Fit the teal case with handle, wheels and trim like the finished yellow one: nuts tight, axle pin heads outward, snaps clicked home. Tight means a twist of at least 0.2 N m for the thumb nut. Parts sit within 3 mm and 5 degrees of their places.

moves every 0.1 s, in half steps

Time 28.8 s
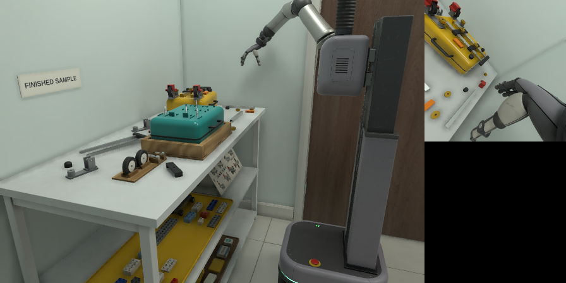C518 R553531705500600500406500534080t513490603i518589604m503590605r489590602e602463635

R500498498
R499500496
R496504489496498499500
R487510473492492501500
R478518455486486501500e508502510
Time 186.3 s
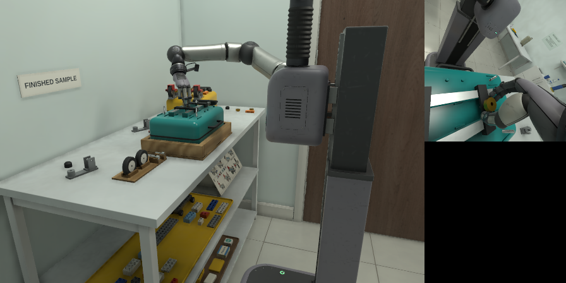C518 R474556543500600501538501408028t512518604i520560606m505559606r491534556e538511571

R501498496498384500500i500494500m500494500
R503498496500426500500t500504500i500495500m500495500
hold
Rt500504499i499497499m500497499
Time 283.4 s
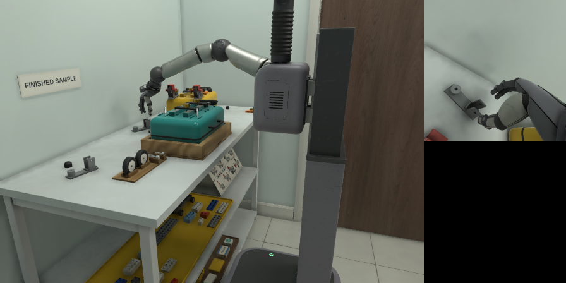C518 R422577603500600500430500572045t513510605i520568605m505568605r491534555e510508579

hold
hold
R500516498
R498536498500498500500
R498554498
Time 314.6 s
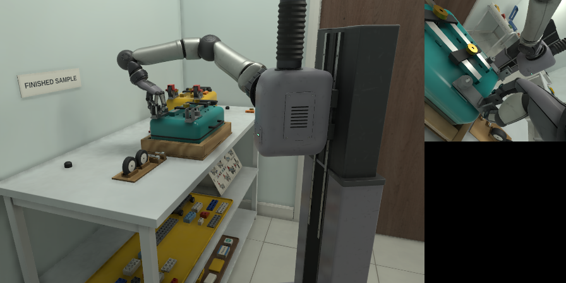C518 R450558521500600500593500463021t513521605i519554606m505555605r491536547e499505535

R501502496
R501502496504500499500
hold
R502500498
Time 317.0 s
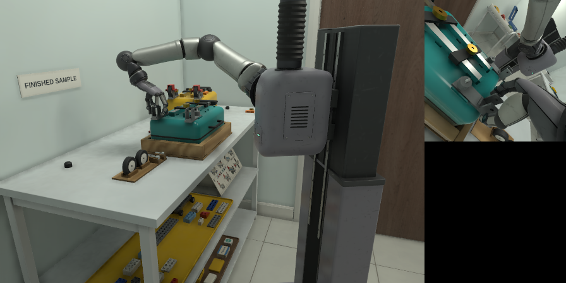C518 R450559521501600503593500463038t513514605i519565605m505565605r491534553e499505535

R500476498r500500502
R502460498t500498500i500502500m500503500
R503448496i500502500
R502444498e504474487
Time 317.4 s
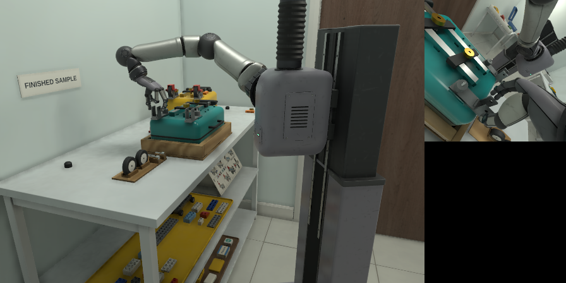C518 R450554521501600503593500463041t512513605i520566605m505567605r491534555e499503534

R500448498e502466476
R500460498e502466476
R500476498e501478482
hold
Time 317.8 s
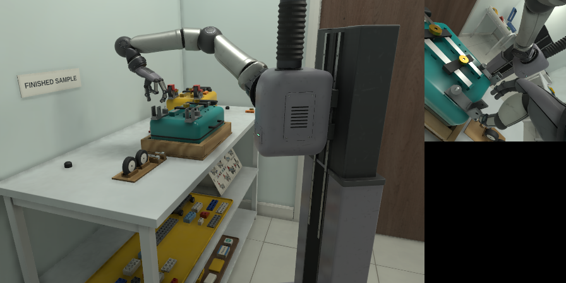C518 R450547521501600503593500463042t512512605i520567605m505567605r491534555e500498531

hold
hold
R502498498
B500499499
B500493492
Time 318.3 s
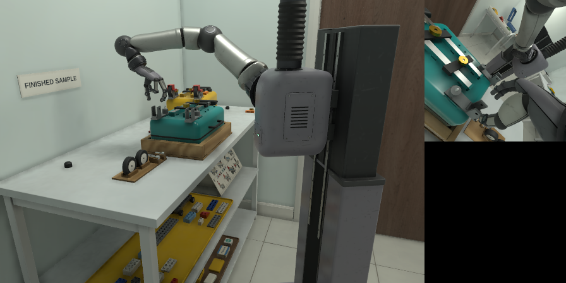C518 R450546521501600503593500463042t512512605i520567605m505567605r491534555e500498531

B500482478
B500470462
B500459448
B500452438
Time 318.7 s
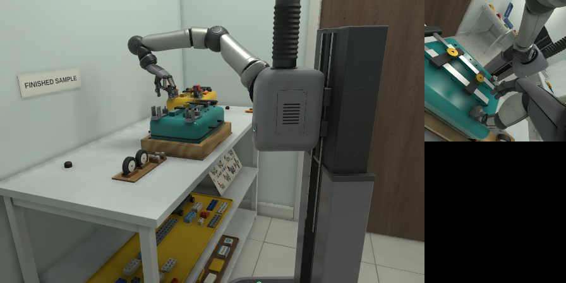C518 R457546544501600503588500453042t512512605i520567605m505567605r491534555e508498548

B499447432
B499446431
B499448433
B499453439
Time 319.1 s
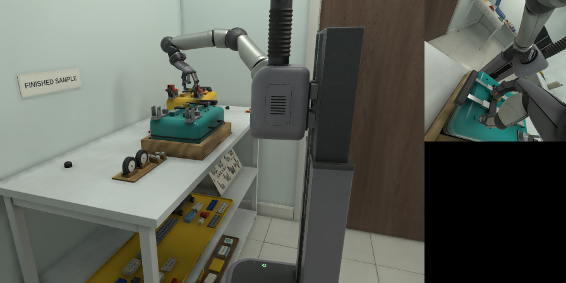C518 R478547587502600502577500436042t512512605i520567605m505567605r491534555e528498581

B499461449
B500471463
B500484478
hold
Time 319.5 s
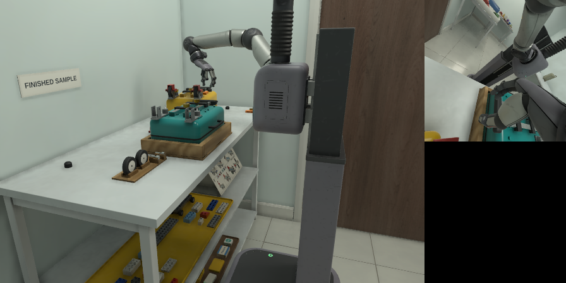C518 R494546609502600502569500428042t512512605i520567605m505567605r491534555e543497597

hold
hold
hold
hold
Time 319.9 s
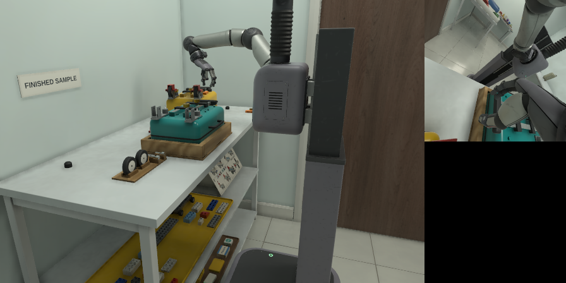C518 R494546608502600502569500427042t512512605i520567605m505567605r491534555e543498597

hold
hold
R510504510500518500500
R521510528500538500500
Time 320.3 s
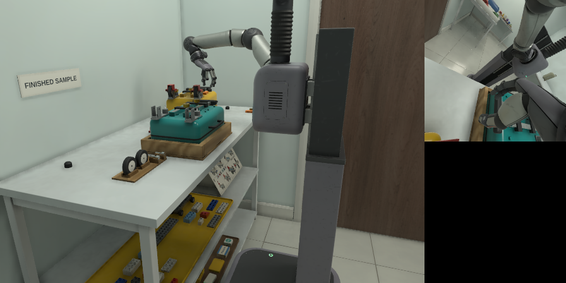C518 R495546609502600502567500426042t512512605i520567605m505567605r491534555e544498597

R537520551500564500500
R551528568500586500500
R557532579500600502500
R562534582500608502500
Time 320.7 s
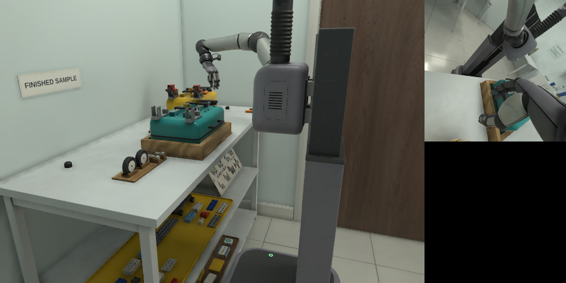C518 R502551619502600501530500404042t512512605i520567605m505567605r491534555e553502602

R562534584500610500500
R560534582500606500500
R550530570500592500500
R541524556500574500500
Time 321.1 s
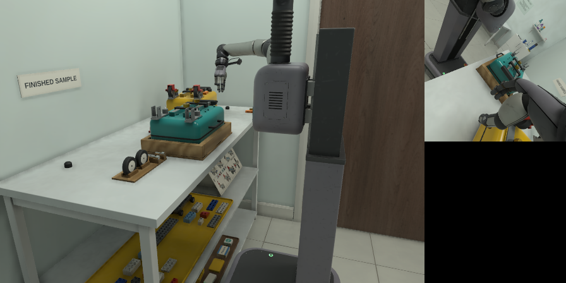C518 R512556633502600500469500405042t512512605i520567605m505567605r491534555e568509606

R533520543500560500500e541504497
R529520540500556500500e513460482
R537522551500570500500e493430470
R550526570502588500500e488428467
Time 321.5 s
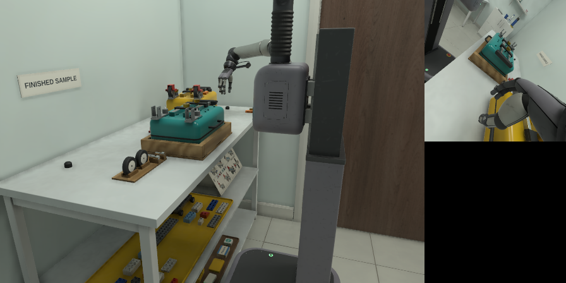C518 R517560641501600498438499422042t512512605i520567605m505567605r491534555e572506604

R560530584502602498500e487442471
R565532589502608498500e484456477
R565534589502610498500e477466482
R566534587502612498500e466474486
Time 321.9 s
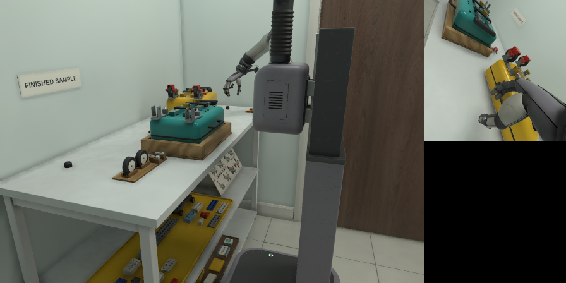C518 R527566655500600498405500470042t512512605i520567605m505567605r491534555e569497600

R566534587502612498500e453484491
R563532589504612499500e450494497
R563532589504610499500e459504503
R562534586502610500500e470514509
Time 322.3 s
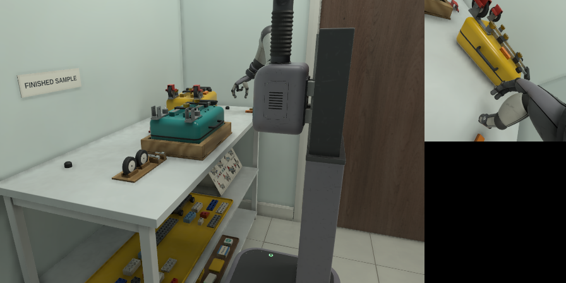C518 R538572670500600499406501533042t512512605i520567605m505567605r491534555e562496599

R562536584502610500500e471522513
R562536584502610500500
R557534579502604500500
R552532574502596500500
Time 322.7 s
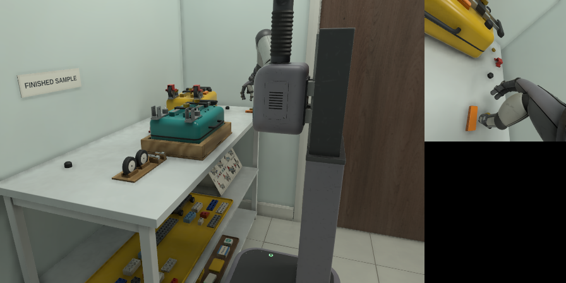C518 R548577684500600500443500582042t512512605i520567605m505567605r491534555e556500601

R540526560502578500500
R529520544500560500500
R516512525500536500500
hold
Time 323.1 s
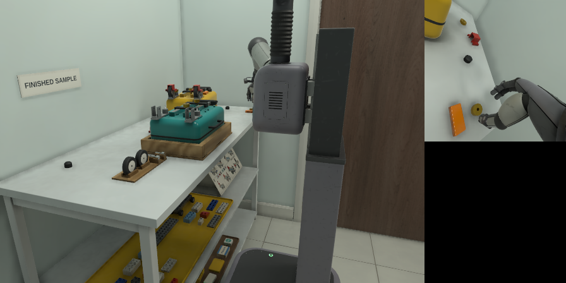C518 R554581693500600500479500598042t512512605i520567605m505567605r491534555e549507604

R502500502502506500500
hold
hold
hold
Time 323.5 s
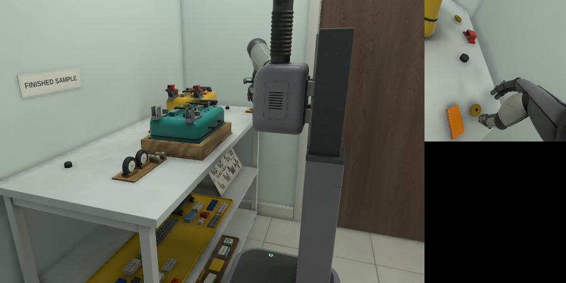C518 R554582694500600501481499598042t512512605i520567605m505567605r491534555e549508604

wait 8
R499496496
hold
hold
R500498498
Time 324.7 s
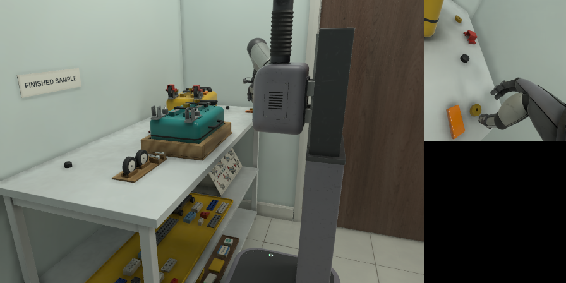C518 R554581694500600501481499598042t512512605i520567605m505567605r491534555e549508604

hold
hold
R500526498
R501550496498500500500t500505500i500496500m500496500
R503568496t500506500i500495500m500495500
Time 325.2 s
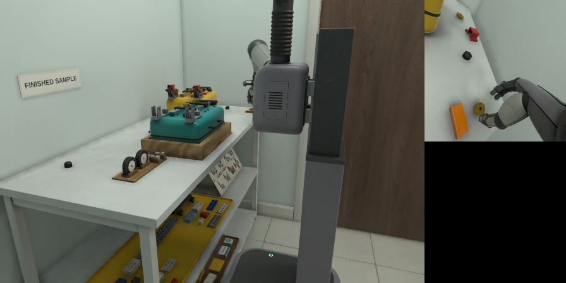C518 R554585693500600500481500598041t513513605i520566605m505567605r491534555e550509604

R502564498t500506500i500495500m500495500
R502544498t500505500i500495500m500495500
R500522498t500505500i500495500m500495500
Rt500505500i500495500m500495500
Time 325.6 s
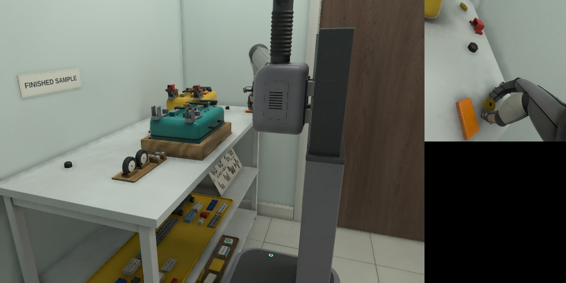C518 R555594693500600499481501598026t513520605i520559605m505559605r491534555e551514606

Rt500505500i500495500m500495500
Rt500505500i500495500m500495500
Rt500500499i500499500m500495500
Rm500495500
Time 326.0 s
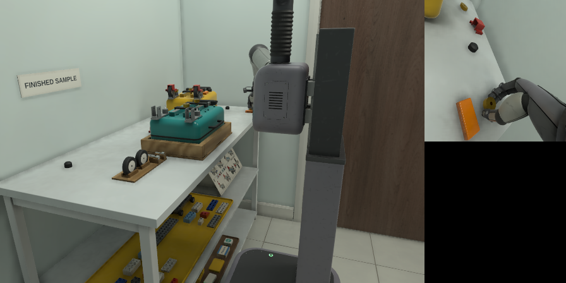C518 R555594693500600500481500598020t512522605i520556606m505554606r491534555e551514606

Rt501505499i499497499m500499499
Rt501511498i499495499m500499499r500500499
Rr500500497
Rt500511498i500494499m500497499
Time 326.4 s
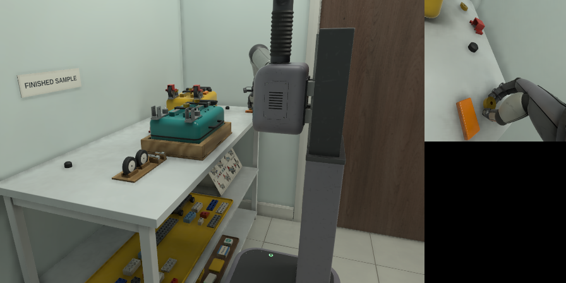C518 R555594693500600500481500598018t512524605i520556606m505554605r491534553e551514606

Rm500496498r500500498
Rt501510497i499493498m500495498r500500498
Rr500500498
Rt502511497r500500498
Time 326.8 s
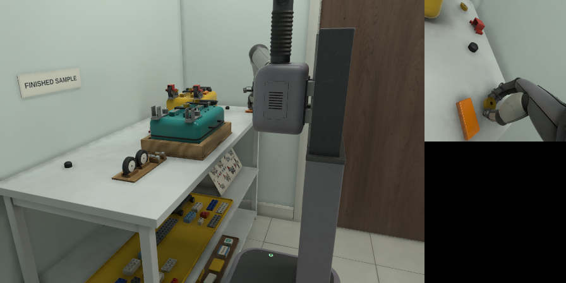C518 R555594693500600500481500598018t512524604i520555606m505553605r491534551e551514606

Rr500500498
Rr500501498
Rt502512497r500501498
R500494498i499493498r500501498
R500478498t503513497
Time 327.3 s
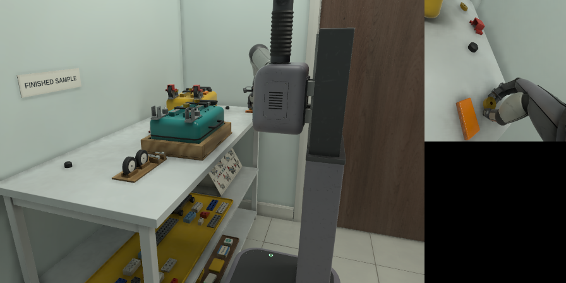C518 R555594693500600500481500598017t512524604i520555606m505553605r491535548e551514606

R500462498m500495498r500501499
R498450498
R499452496
R501464496t502513496i499492498
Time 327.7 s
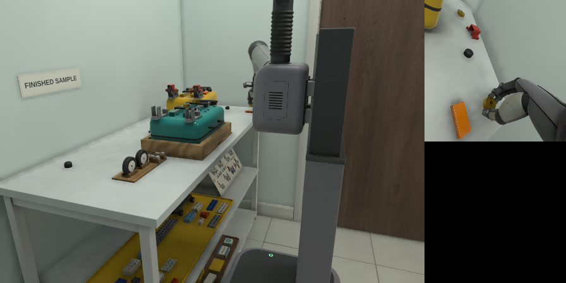C518 R554587693500600500481500598017t513524605i520555606m505553605r491536547e550511605

hold
Rt502514496
Ri498491497
hold
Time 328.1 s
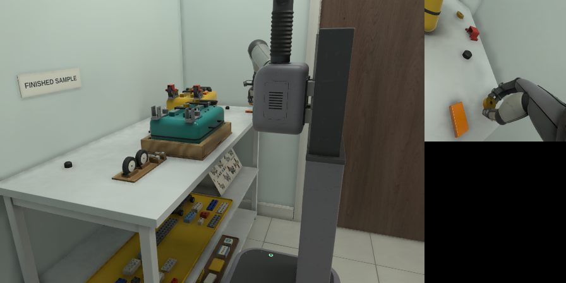C518 R555585693500600500481501598017t513524605i520555605m505553605r491536547e550509605

hold
B500502500
B498509500
B497519500
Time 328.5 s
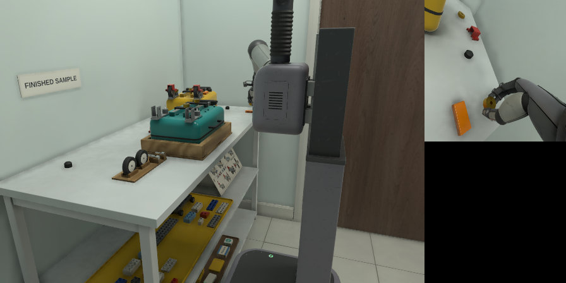C518 R554586691500600499481501598017t513524605i520555605m505553605r491536547e550509603

B495529500
B494537500
R499496496 B493545500
B492552500
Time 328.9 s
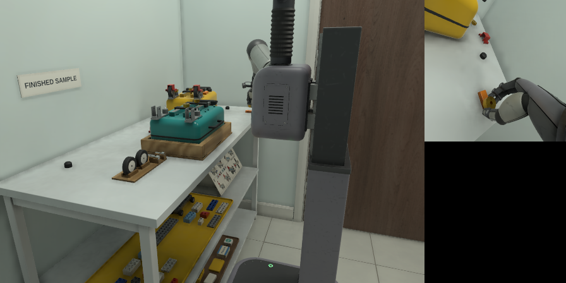C518 R551585674500600499481501598017t513524605i520555605m505553605r491536547e547509588

B490558500
B489563500
B489566500
B489567500
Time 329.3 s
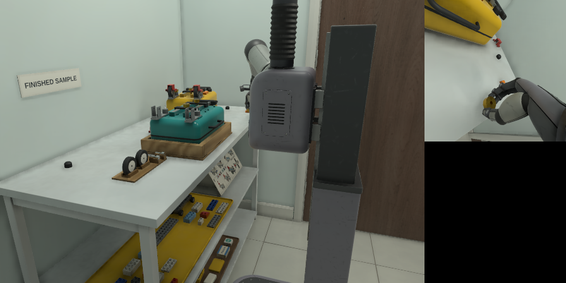C518 R547585650500600500481500598017t513524605i520555605m505553605r491536547e542509561

B489567500
B489566500
B490563500
B490559500
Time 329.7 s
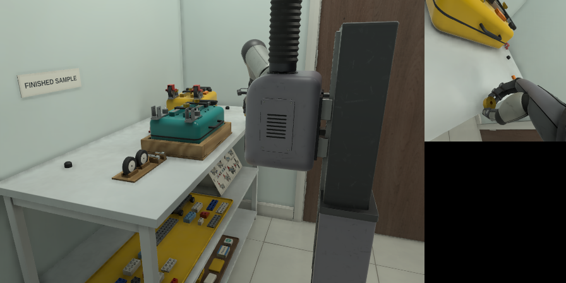C518 R541585617500600500481500598017t513524605i520555605m505553605r491536547e537509532

B491554500
B492548500
B494540500
B495532500
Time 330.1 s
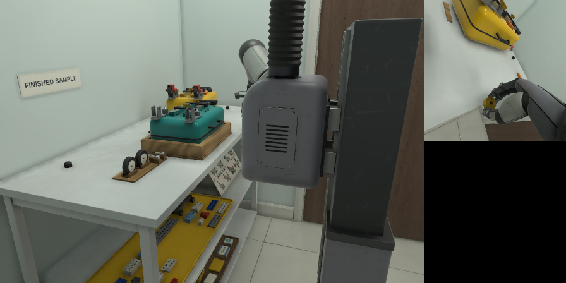C518 R538585599500600500481500598017t513524605i520555605m505553605r491536547e534510511

B496522500
B498513500
hold
hold
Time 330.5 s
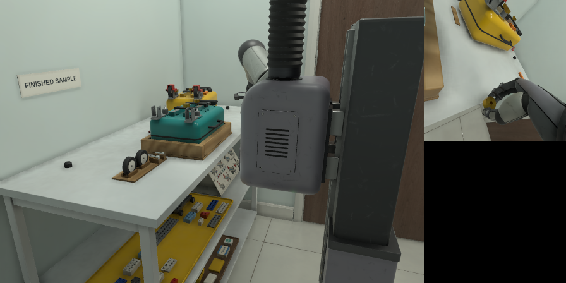C518 R537585593500600500481500598017t513524605i520555605m505553605r491536547e532510504

hold
hold
hold
R489484484500486500500t501513496
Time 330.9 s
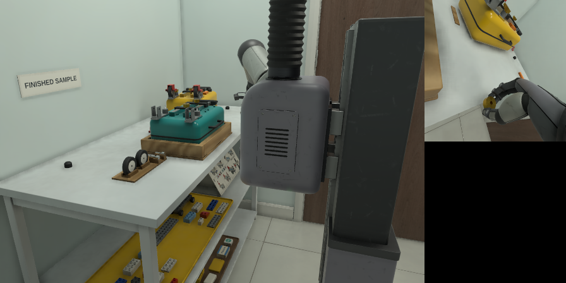C518 R537585593500600500481500598017t513524605i520555605m505553605r491536547e532509504

R479470470500468500500
R461446446500442500500
R446428427500422500500
R436414413500406500500
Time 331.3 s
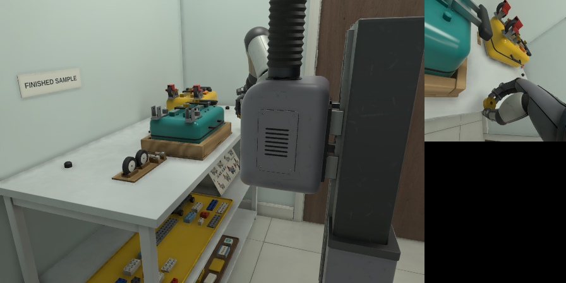C518 R532578586501600499456501590017t512524605i520555605m505553605r491536547e537500501

R432408406500396500500e532434459
R430410404500392500500e509448463
R428418402500392500500e483462469
R426436401500392500500e478474476
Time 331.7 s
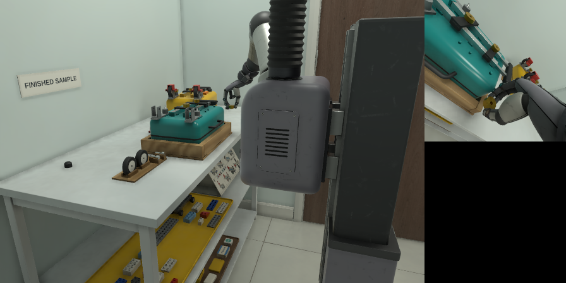C518 R519563569501600500410501543017t512524605i520555605m505553605r491536547e540490494

R424450401500392500500e480484484
R426462401498392500500e486490489
R426466401498392500500e483494493
R426468401498390500500e477496494
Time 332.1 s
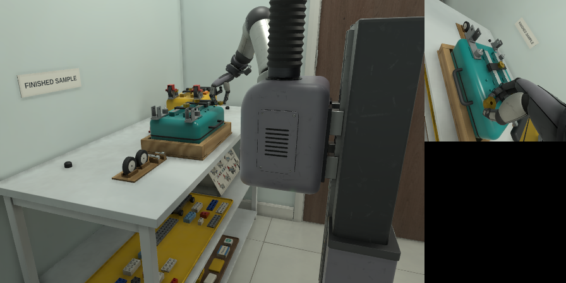C518 R506556553501600501402501482017t512524605i520555605m505553605r491536547e537487491

R426468401498390500500e469498492
R428468402498392500500e463500491
R428470404498394500500e455500488
R433476409498400500500e453502488
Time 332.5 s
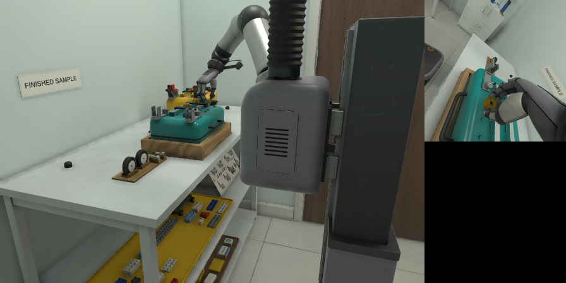C518 R494551537501600501430501428017t512524605i520555605m505553605r491536547e531486489

R440482418498410500500
R453498435498430500500
R466512453498450500500
R481514472500470500500
